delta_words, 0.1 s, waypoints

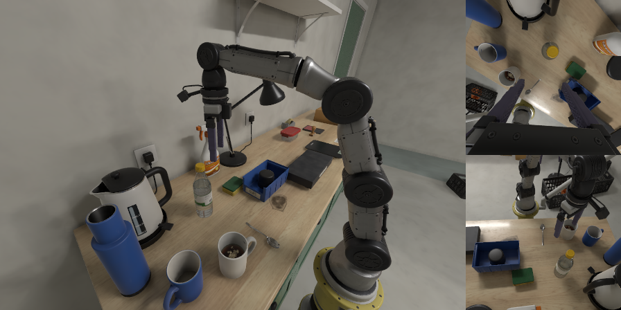R -46 236 460, 0 100 0, 16 0 99, 79. Camera 523, 0 48 88, 100 0 0

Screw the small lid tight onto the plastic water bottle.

done
